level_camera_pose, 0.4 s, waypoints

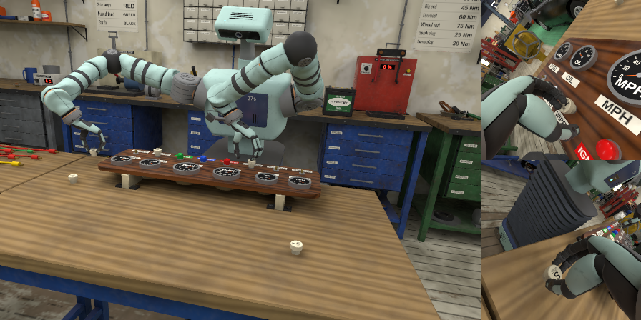R -504 340 1095, 0 100 0, 98 0 19, 19, tips 13 24 104, 20 56 105, 5 55 105. L 34 298 977, 2 100 -2, -93 2 37, 35, tips 13 -15 104, 20 -62 104, 6 -62 104. Base. Camera 390, 2 30 95, 100 -6 0
R374585524500600500598500519019t500500500i500500500m500500500 L509574494502600498407502537035t500500500i500500500m500500500 B500500500

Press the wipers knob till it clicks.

R374585523500600500598500519004t501514496i499492498m500493498 L508572494500600500407500537037i501498502m499498503
